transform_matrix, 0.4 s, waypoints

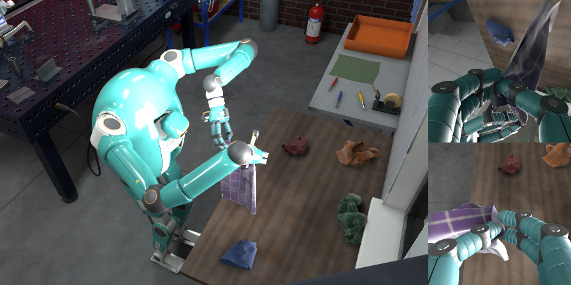R 519 -55 1108, 1 70 -72, 100 0 1, 0, tips 0 -6 142, 12 6 144, -12 8 145. L 394 -52 1107, 44 -55 -71, 29 83 -47, 0, tips 0 5 142, 12 -6 144, -12 -7 144. Base. Camera 806 -933 2078, -33 63 -70, 91 42 -4
right matrix: -0.007 1.000 0.008 0.519 0.716 0.000 0.698 -0.055 0.698 0.011 -0.716 1.108; gripper: 0.000; thumb: 0.000 -0.006 0.142; index: 0.012 0.006 0.144; middle: -0.012 0.008 0.145
left matrix: -0.851 0.290 0.439 0.394 -0.001 0.833 -0.553 -0.052 -0.526 -0.471 -0.709 1.107; gripper: 0.000; thumb: 0.000 0.005 0.142; index: 0.012 -0.006 0.144; middle: -0.012 -0.007 0.144
base: 0.000 0.000 0.000

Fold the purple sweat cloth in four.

right matrix: -0.007 1.000 0.003 0.519 0.710 0.003 0.704 -0.058 0.704 0.008 -0.710 1.114; thumb: 0.000 0.008 0.134; index: 0.012 -0.006 0.138; middle: -0.012 -0.007 0.138
left matrix: -0.849 0.293 0.439 0.395 0.002 0.833 -0.553 -0.055 -0.528 -0.469 -0.708 1.113; thumb: 0.000 -0.011 0.133; index: 0.012 0.006 0.138; middle: -0.012 0.006 0.138
